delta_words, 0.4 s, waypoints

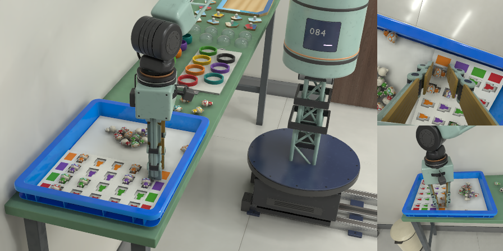R -57 809 1161, 0 100 0, -10 0 -99, 36. Camera 847, 1 51 86, 100 -3 0

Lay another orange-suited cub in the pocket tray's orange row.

R up 13 away 1 tipaway 0 open 2
